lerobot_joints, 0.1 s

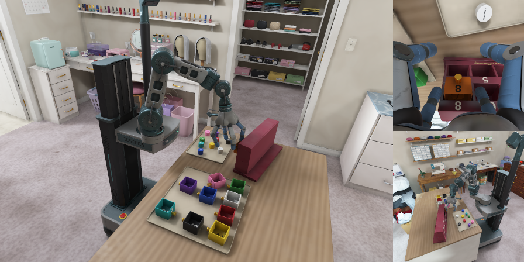R joints 51 -82 6 115 14 48 -17, 519 5 130, 25 -5 -97, 80 58 18, 100, tips 0 -59 157, 60 0 157, 0 59 157, -59 0 157. Torso joints 525. Base. Camera 765 -961 744, -35 79 -50, 90 43 5
{"j1.pos": 51.5, "j2.pos": -81.7, "j3.pos": 5.5, "j4.pos": 114.5, "j5.pos": 14.5, "j6.pos": 47.9, "j7.pos": -16.6, "grip.pos": 62, "thumb_x.pos": 0.0, "thumb_y.pos": -59.3, "thumb_z.pos": 157.3, "index_x.pos": 59.5, "index_y.pos": 0.0, "index_z.pos": 157.4, "middle_x.pos": 0.0, "middle_y.pos": 59.2, "middle_z.pos": 157.4, "ring_x.pos": -59.1, "ring_y.pos": 0.0, "ring_z.pos": 157.3, "t1.pos": 524.5, "forward.pos": 0.0, "left.pos": 0.0, "turn_left.pos": 0.0}

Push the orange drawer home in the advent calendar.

{"j1.pos": 51.2, "j2.pos": -86.2, "j3.pos": 3.2, "j4.pos": 119.3, "j5.pos": 15.9, "j6.pos": 44.5, "j7.pos": -13.4, "grip.pos": 62, "thumb_x.pos": 0.0, "thumb_y.pos": -60.1, "thumb_z.pos": 157.1, "index_x.pos": 60.0, "index_y.pos": 0.0, "index_z.pos": 157.5, "middle_x.pos": 0.0, "middle_y.pos": 58.6, "middle_z.pos": 157.6, "ring_x.pos": -59.5, "ring_y.pos": 0.0, "ring_z.pos": 157.3, "t1.pos": 524.5, "forward.pos": 0.0, "left.pos": 0.0, "turn_left.pos": 0.0}
